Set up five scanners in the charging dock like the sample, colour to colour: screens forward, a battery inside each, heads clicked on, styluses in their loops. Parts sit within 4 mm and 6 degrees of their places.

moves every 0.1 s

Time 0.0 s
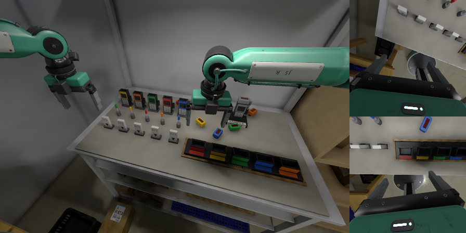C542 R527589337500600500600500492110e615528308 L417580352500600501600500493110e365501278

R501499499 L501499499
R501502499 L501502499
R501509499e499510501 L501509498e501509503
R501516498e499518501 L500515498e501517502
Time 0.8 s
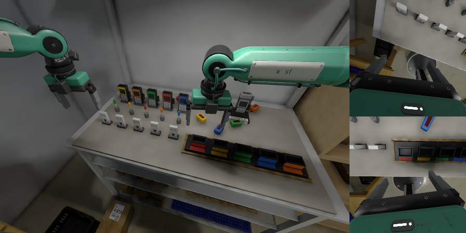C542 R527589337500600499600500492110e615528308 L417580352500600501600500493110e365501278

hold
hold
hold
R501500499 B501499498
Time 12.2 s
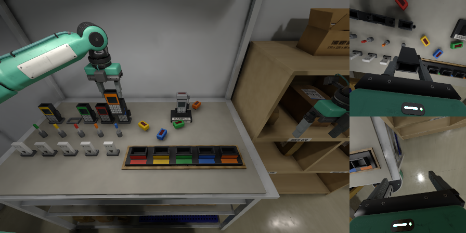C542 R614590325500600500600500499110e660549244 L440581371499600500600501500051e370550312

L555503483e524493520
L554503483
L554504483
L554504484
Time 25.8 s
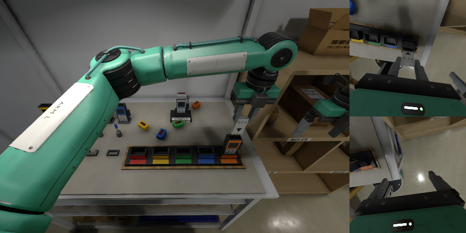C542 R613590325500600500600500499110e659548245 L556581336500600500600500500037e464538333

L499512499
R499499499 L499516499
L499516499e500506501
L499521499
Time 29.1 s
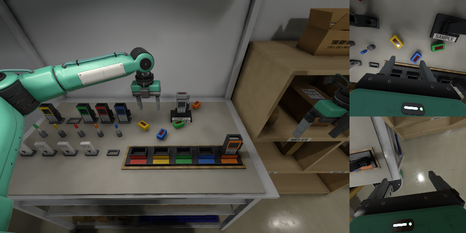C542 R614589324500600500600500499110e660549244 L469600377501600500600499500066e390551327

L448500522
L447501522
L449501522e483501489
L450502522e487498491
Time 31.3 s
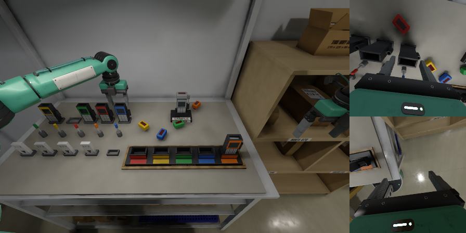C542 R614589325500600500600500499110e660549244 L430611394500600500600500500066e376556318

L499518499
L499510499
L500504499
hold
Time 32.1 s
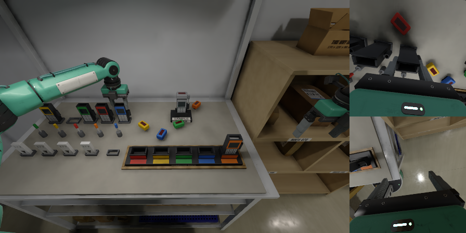C542 R614589324500600500600500499110e660549244 L430615394500600500600500500051e376558318

L500499499500500500490
L500498499500500500490
L500492499501500500490
L500483499e501492501
Re500496501 L501471497e502486501
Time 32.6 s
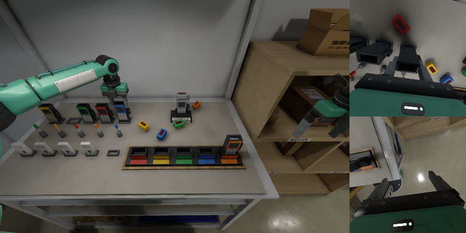C542 R614590324500600500600500499110e660549244 L431611394500600501600500500051e376558318

L506464495e504485503
Re499502503 L518467489e506488505
L531474482e509488506
L540484476
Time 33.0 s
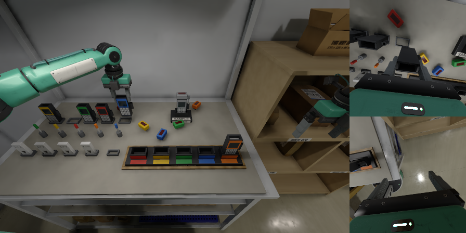C542 R614590324500600500600500499110e660549244 L440599389499600501600501500051e377551319

L546489473
L549494471
L550495471
L550495471e523494514
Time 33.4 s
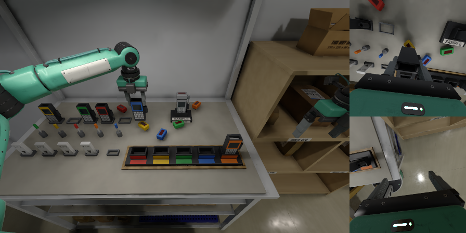C542 R614590325500600500600500499110e660549244 L460596377499600501600501501051e383550323

L549495471
L548495471
L548495471
L549496471
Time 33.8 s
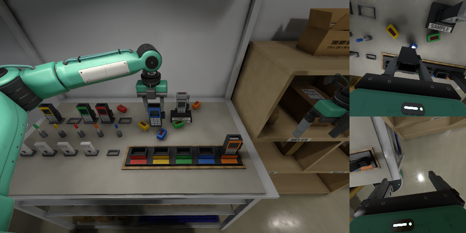C542 R614590324500600500600500499110e660549244 L481595365499600501600501501051e394548329

L549496471e534494514
L549495470e536493513
L549494471e538494512
L548495471e541496511
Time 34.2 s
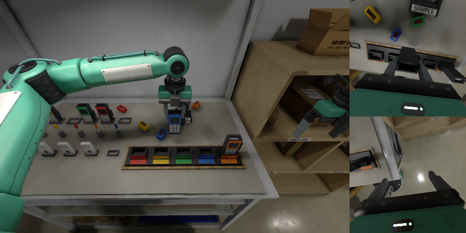C542 R614590324500600500600500499110e659549244 L503593353499600501600501500051e409546334

L548495471e544497510
L548495471e546497508
L548496471500501499500e547497506
L543498475e542497503
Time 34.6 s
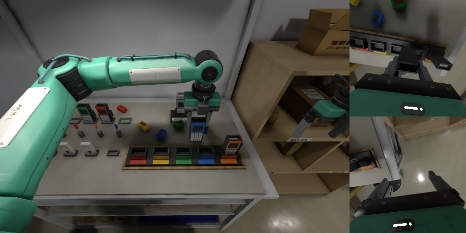C542 R614590324500600500600500499110e659549244 L523593341499600500600501500051e428544337

L535501479e535497501
L523504485e525503501
L512504491e514505501
L504503496e507502500
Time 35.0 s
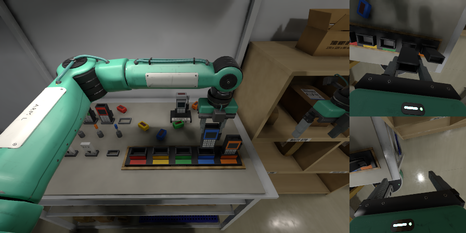C542 R613590325500600500600500499110e659549245 L532595336500600500600500500051e439544338

Le503502500
hold
hold
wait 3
L498499499
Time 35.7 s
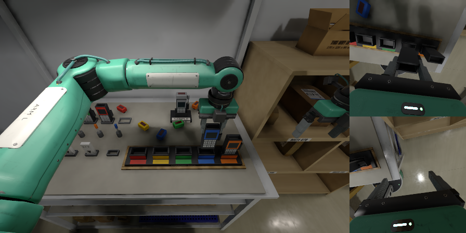C542 R613590325500600500600500499110e659549245 L532594336500600500600500500051e439544338

hold
hold
hold
L499507500500499500500
L500515500
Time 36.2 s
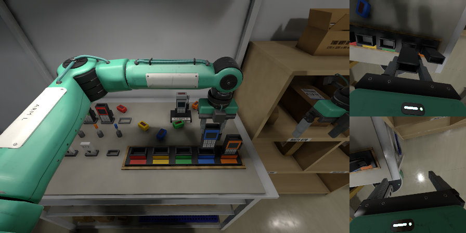C542 R613590325500600500600500499110e659549245 L532596336500600500600500500051e439545338

L500519500
L500519500
L499521500
L499522499
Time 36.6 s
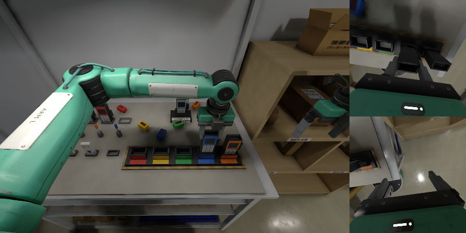C542 R613590325500600500600500499110e659549245 L533605336500600500600500500051e440550338

L499519499e499510501
Re500499501 L499513498500500500512e501505500
L499506499
hold
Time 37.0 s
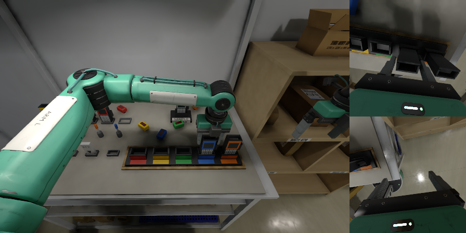C542 R614590324500600500600500499110e659548245 L533611336500600500600500500063e440553339

hold
L498497499
L498492499
L498484499
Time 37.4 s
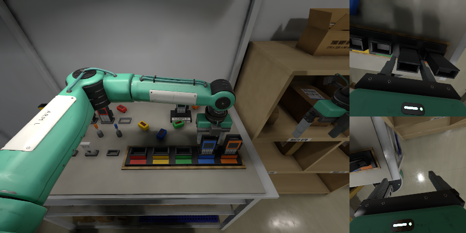C542 R613590325500600500600500499110e659548245 L532610336500600500600500500063e440552339

L496474499
L491469499
L479477500
L466488500500500500488
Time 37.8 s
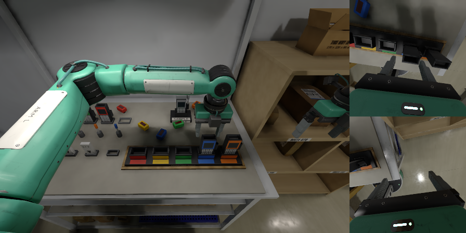C542 R613590325500600500600500499110e659548245 L528599337500600501600500500063e435547338

L454498501e457500497
L446503501e448502494
L443505500e445505491
L442505500e445504487
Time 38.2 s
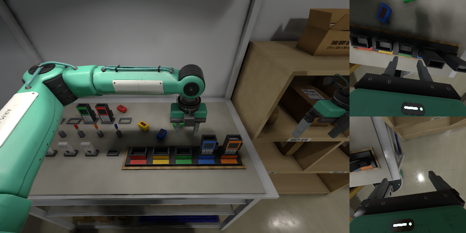C542 R614590325500600500600500499110e659548244 L508600337500600501600500500051e415548336

L443505501
L444505501499500500500
L444505501
L442506501
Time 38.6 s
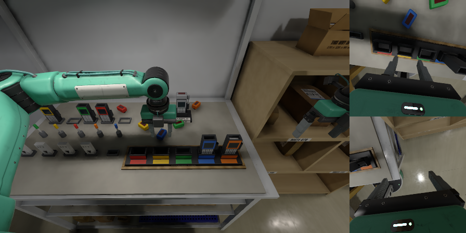C542 R614590325500600500600500499110e659548244 L484602338501600500600499500051e391550328

L442505502e451503470
L443505502
L444505501
L444506501
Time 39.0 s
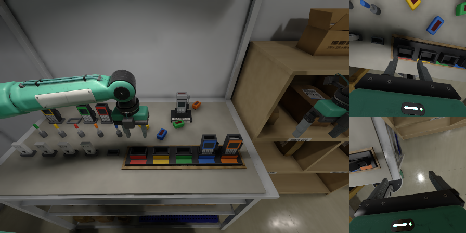C542 R614590325500600500600500499110e660548245 L461605340501600500600499500051e371552314

L443505501
L444505500
L445505500e469502459
L444505501
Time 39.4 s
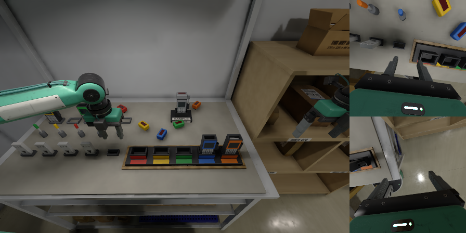C542 R614589325500600500600500499110e660548245 L437607340501600500600499500051e355555296

L443505501
L445506501
L451508501
L461509500
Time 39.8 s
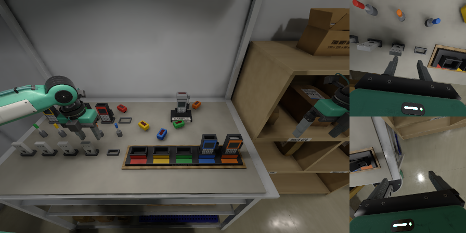C542 R614589325500600500600500499110e660548245 L414610342501600500600499500051e345557279

L474509499
L485507500
L494504500
hold
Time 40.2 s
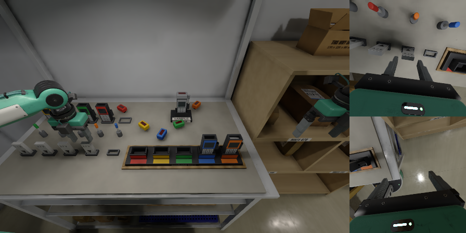C542 R614589325500600500600500499110e660548245 L407613342500600500600500500051e343558274

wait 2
L500499499
hold
L501499499
hold
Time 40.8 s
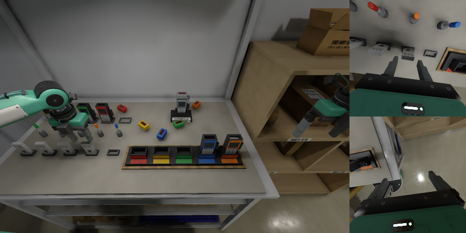C542 R614589325500600500600500499110e660548245 L407613342500600500600500500051e343558274

hold
hold
L500504500500499500500
L500509501
L499514501
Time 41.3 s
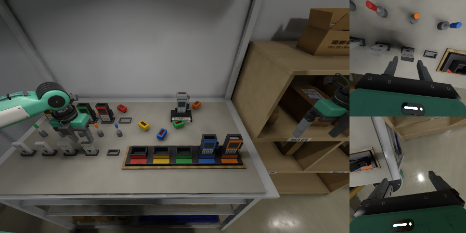C542 R614589325500600500600500499110e660548245 L407615342500600500600500501051e343558274

L499515500e500500502
L500513499
L500507499
L500503499
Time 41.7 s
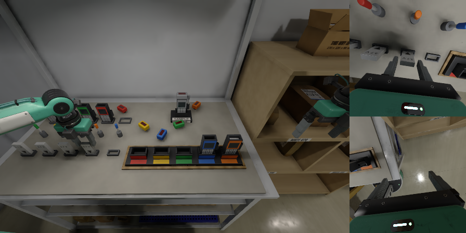C542 R614590325500600500600500499110e660548245 L407621342500600500600500501051e343559275

hold
L500500499501499500460
L500500499501499500460
L499499499500500500460
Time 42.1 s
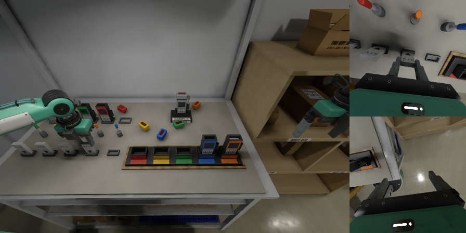C542 R614590325500600500600500499110e660548245 L407622342500600501600500502037e343559274

hold
L500498499
L500492499
L501484499
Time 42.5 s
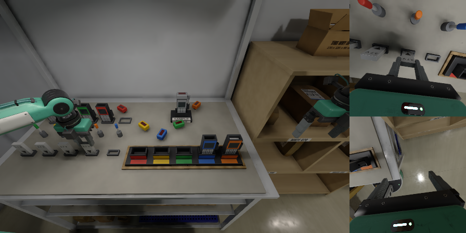C542 R614590325500600500600500499110e660548245 L407621342500600500600500502037e343559274

L506475499
L515469499
L530472498
L543479498
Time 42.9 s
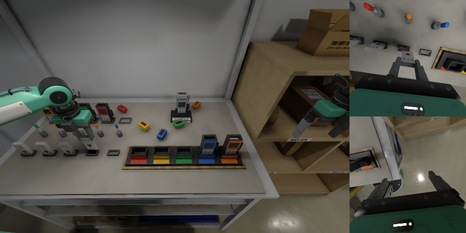C542 R614590325500600500600500499110e660548245 L414610342500600500600500502037e345557279

L550484498e519492539
L553485497e524490542
L554485497e527489543
L553485497
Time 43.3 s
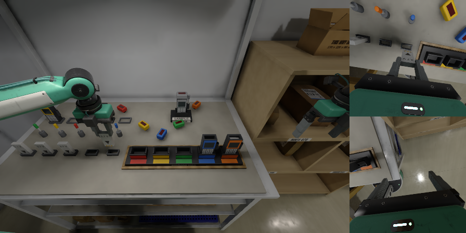C542 R614589325500600500600500499110e660548245 L435603341500600500600500502037e354553295

L553484497
L552487497
L553486498
L553485498e542488537
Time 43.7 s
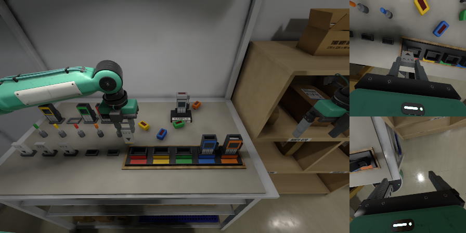C542 R614590325500600500600500499110e660548245 L458597340500600500600500502037e370550312

L553485497e544487534
L553486497e548488532
L553486496500501500500e548489529
L553485497e549487525
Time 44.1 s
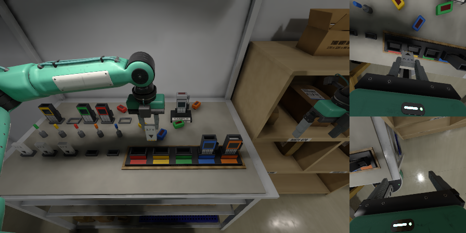C542 R614590325500600500600500499110e660548244 L481592339499600500600501501037e389544326

L552486497
L553486496
L552485497
L552486497
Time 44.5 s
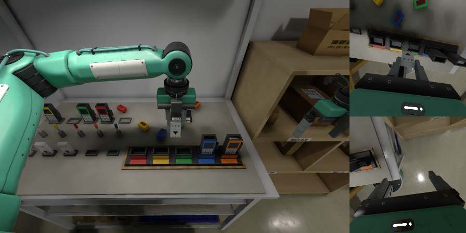C542 R614590325500600500600500499110e659548244 L503586338499600500600501501037e411539334

L551486497
L551486498
L546489498501501499500e546492503
L538494498e538492500
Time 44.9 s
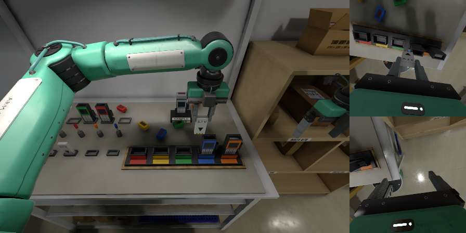C542 R614590325500600500600500499110e659548245 L525581337499600500600501501037e432535336

L525500498e526498500
L514503499
L505502499
hold
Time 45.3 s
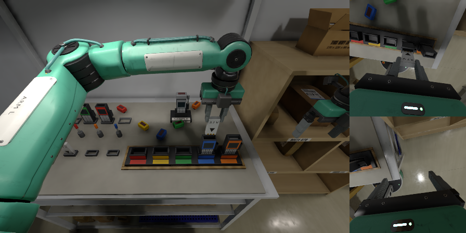C542 R613590325500600500600500499110e659548245 L533582337500600500600500500037e440535336

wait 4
L498499499
hold
L498499499
hold
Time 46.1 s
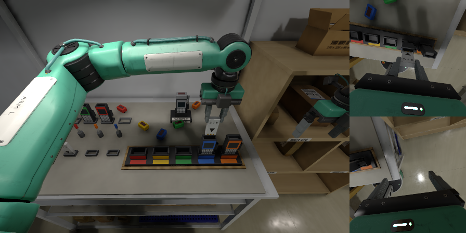C542 R613590325500600500600500499110e659548245 L533582337500600500600500500037e440535336

hold
L499505499
L499511499500499500500
R496499499500502500500 L499515499
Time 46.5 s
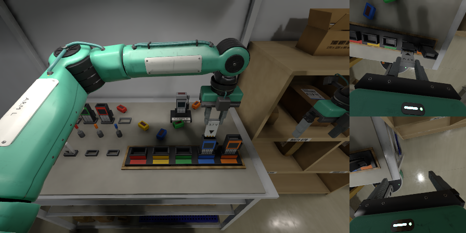C542 R613590325500600500600500499110e659548245 L533585337500600500600500501037e440536336

R491500499499506500460 L499516499
R484501499499511500460 L499521499500500499500
R479501499499516500460 L499526499
R476501498498519500480 L499528499
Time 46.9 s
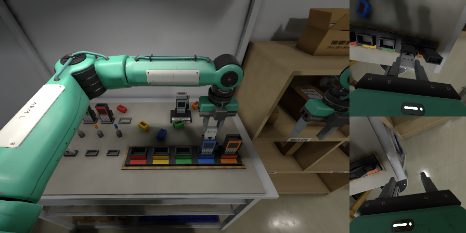C542 R607591325499600498598500481067e659547248 L533595337500600500600500501037e439542337

R474502498498519500500 L499526498
R474502498498519500500 L499520498e501508501
R474502499498520501500 L499512499500500500513e501503500
R474502498498520501500 L499504499e501502500
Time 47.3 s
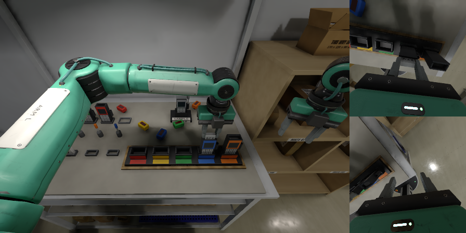C542 R596591324498600495589500454067e657545255 L533602337500600500600500501047e440545338

R474502498499520501500 Le501504501
R474502499499520502500
R473502499499519502500 L498498499
R471502500499517501500 L494492501
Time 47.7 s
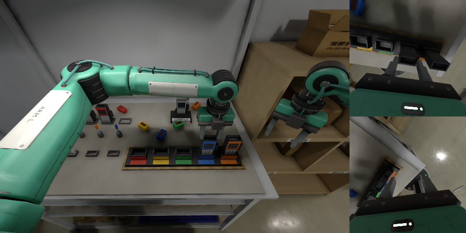C542 R586594324495600494572500431067e655544261 L533603337500600500600500501050e440547338

R467501503499514501500 L487484504
R458500508500510501500 L472485509
R450500513500506501500e476487542 L458492514500500500516
R446500521500504501500e469485548 L449498517e453500495
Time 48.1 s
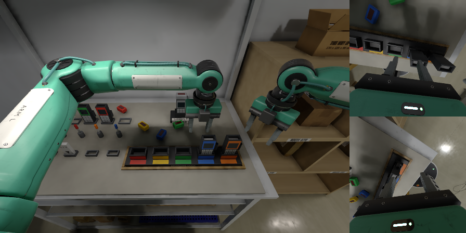C542 R568594329493600494562500422067e648539275 L520598342500600500600500501062e429545338

R449499528500503500500 L445500519
R458499537500503500500 L445500519
R466500544500502501500 L446501518
R470500548500502501500 L445501519
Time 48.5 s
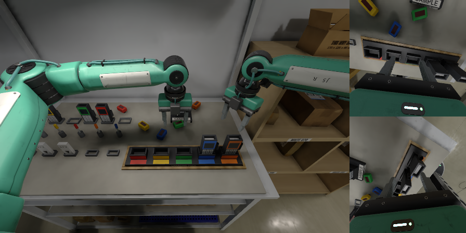C542 R551594346492599493559499419067e634535294 L497598350501600500600499501066e408546334

R471499549501503501500e462498535 L445501519e455503484
R474499548501504501500e462498532 L444501520e457502481
R478499546501507501500e464501528 L445500520e460503481
R487501541500511501500e472504521 L445500520e463505480
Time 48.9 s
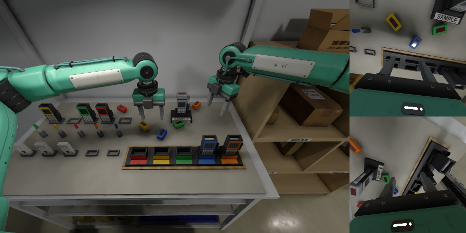C542 R541594366491599494552500415067e619535307 L475599359501600500600499501066e390547326

R495502534500515501500 L447501519e467504480
R501502531500518502500 L446501519
R501501529500520502500 L447500519
R500502528500520502500 L447500519
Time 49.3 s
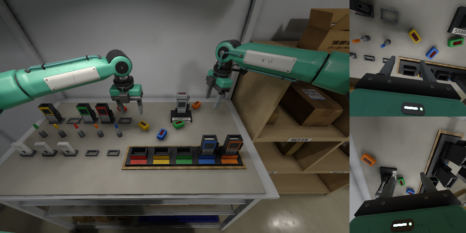C542 R541595379487599496528499404067e612536312 L452600368501600500600499501066e375549317

R499502529501520502500 L446501519
R500502529501520502500 L446501519e480503482
R500502529501520502500 L446500519e483502484
R500502528501519503500 L447500519e487501487
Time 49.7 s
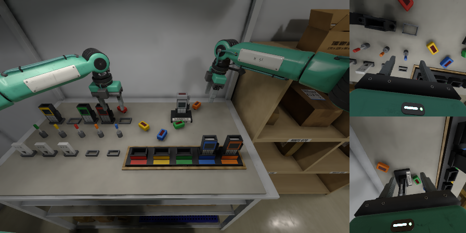C542 R540597392483599500499500400067e606539316 L429601376501600500600499501066e366551309

R500502529501519503500 L447501519e489501488
R501503529501520502500 L447501518
R500501529501520502500 L447499518
R500501529501520502500 L446500519
